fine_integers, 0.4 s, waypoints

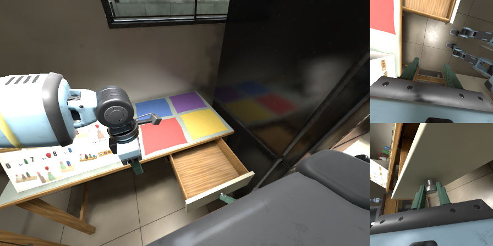R 286 -303 703, 78 45 -44, 1 -71 -70, 27. L 405 19 1044, -1 0 -100, -100 1 1, 61. Base. Head -22 42. Camera 131 -31 1418, 69 -28 -67, -37 -93 0
28613,-30274,70341,-21666,4138,-10358,2728,40509,1878,104360,22045,-22273,-91,6081,0,0,0,-3842,7323

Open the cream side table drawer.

28258,-30235,70341,-21665,4137,-10356,0,40405,1872,104402,22055,-22264,-76,6081,11,-1,-1,-3838,7324
